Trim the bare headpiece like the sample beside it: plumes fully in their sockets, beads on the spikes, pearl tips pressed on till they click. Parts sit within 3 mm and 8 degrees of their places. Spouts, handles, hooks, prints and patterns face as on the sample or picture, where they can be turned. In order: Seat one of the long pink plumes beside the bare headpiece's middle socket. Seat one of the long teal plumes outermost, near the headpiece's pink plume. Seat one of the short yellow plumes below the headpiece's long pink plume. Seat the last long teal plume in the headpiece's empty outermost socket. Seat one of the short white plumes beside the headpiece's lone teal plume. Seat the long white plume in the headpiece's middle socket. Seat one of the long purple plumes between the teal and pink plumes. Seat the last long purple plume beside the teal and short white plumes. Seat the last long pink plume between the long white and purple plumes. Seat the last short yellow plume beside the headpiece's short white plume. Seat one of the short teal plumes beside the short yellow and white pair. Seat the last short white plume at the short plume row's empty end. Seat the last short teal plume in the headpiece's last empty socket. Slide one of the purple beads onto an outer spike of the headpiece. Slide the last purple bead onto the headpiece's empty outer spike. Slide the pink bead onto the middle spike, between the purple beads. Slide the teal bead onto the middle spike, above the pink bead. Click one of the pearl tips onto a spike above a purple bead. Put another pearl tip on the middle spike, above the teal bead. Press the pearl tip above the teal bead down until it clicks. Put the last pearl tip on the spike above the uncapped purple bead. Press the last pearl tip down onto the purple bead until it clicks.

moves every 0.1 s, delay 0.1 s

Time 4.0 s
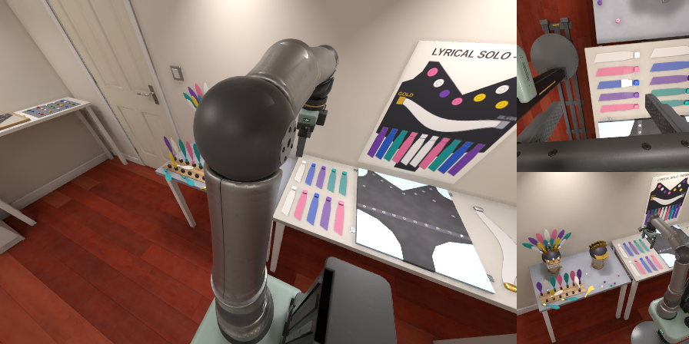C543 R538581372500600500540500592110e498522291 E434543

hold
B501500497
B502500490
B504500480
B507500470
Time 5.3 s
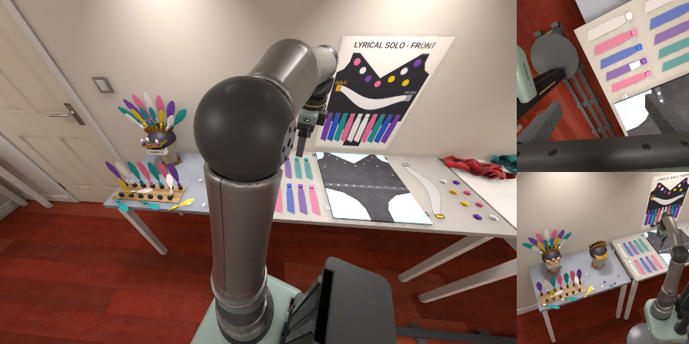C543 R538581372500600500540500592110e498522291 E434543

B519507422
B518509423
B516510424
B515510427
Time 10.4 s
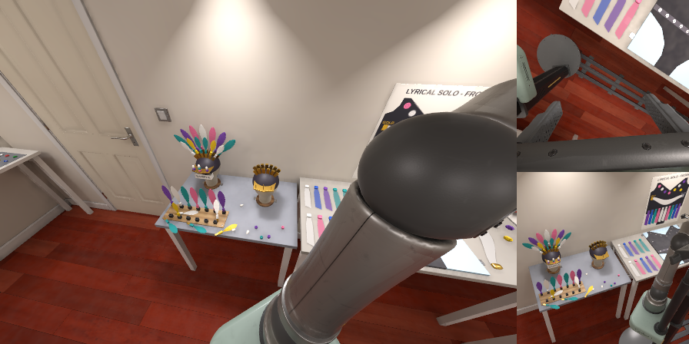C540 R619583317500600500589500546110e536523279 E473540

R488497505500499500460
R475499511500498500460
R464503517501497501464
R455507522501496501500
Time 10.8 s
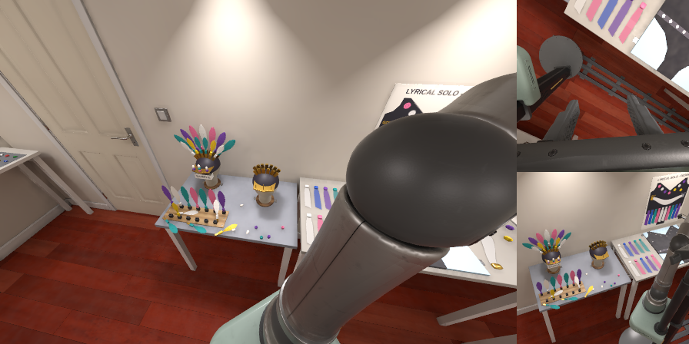C540 R608583321500600501587500549036e530522276 E473540

R450511524500496502500
R448514525500495502500
R449515526500495502500
R449515525500495502500
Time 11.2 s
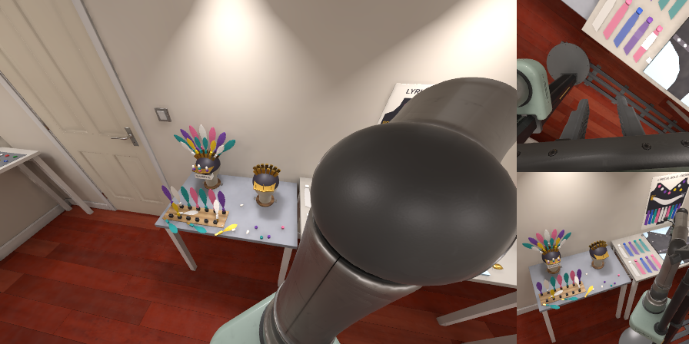C540 R586588332497600500584502555036e522521270 E473540

R449516525501494502500
R449516525501493502500
R449516525501493502500
R449517525501493502500
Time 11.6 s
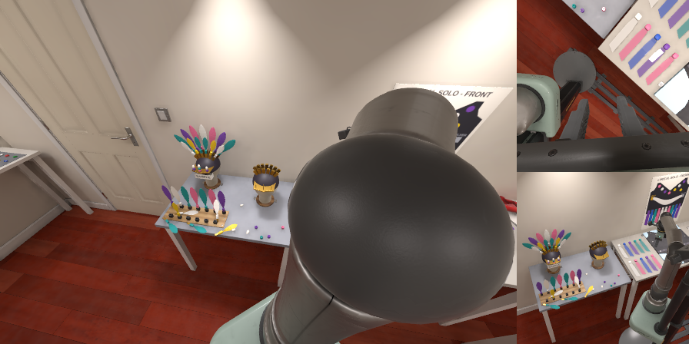C540 R563596343495600501578503563036e518521267 E473540

R449517525501493502500
R450517525501493503500
R450517525501493503500
R449517525501492502500
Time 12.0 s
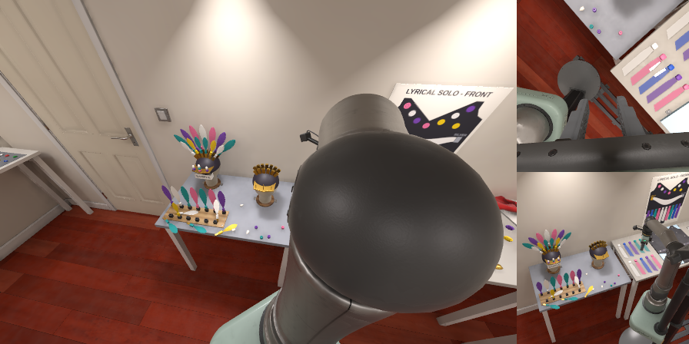C540 R543602352492600501571505570036e518521269 E473540

R449517525502492502500
R449518525502492503500
R450518525502492503500
R450518526502492502500
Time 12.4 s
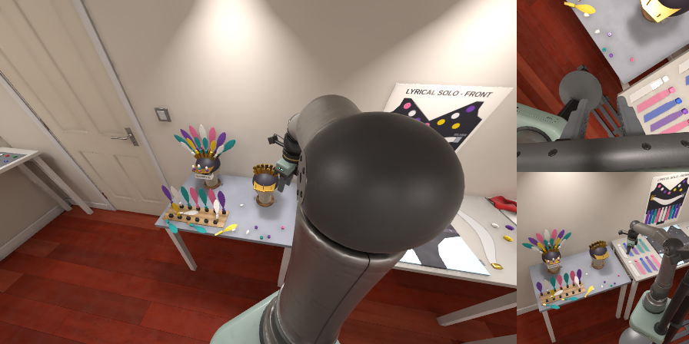C540 R518611365488599502561506579036e522522279 E473540

R450518525502492502500
R450518525502492503500
R450518526502492503500e508508539
R450519526502492502500
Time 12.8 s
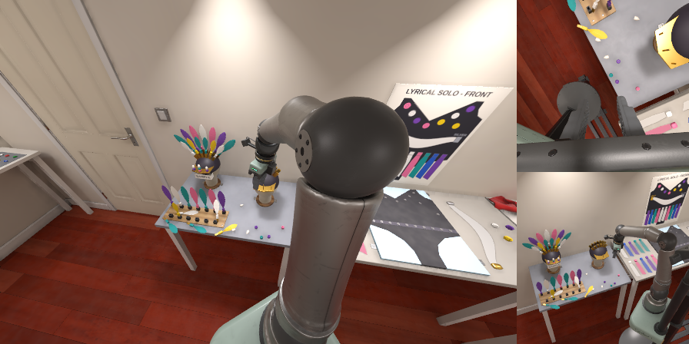C540 R495620375485599502550506586036e524524294 E473540

R450519526502493502500
R449519525502493502500
R450519525502492502500
R451520525502492502500
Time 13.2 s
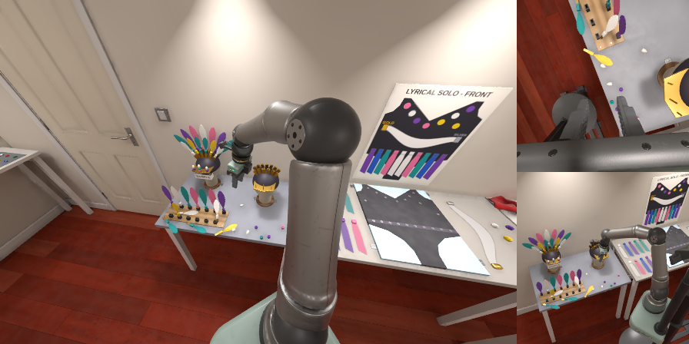C540 R472628386482598502539505592036e523531313 E473540

R451520526502493502500
R450520526502494502500
R451520525502494502500
R451521525503494502500
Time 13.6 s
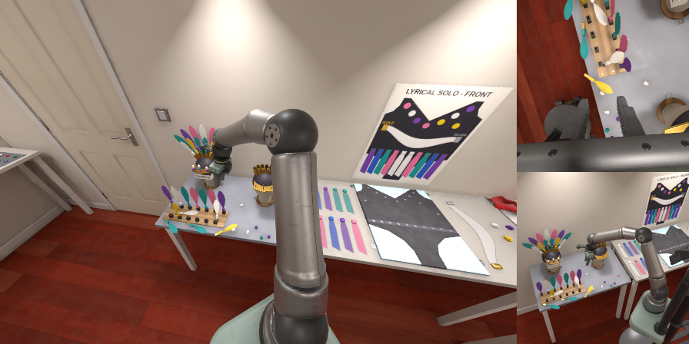C540 R450637397479598502530504595036e514542331 E473540

R451521526503494502500
R451521526502494502500
R452522525502494501500
R452523525502495501500
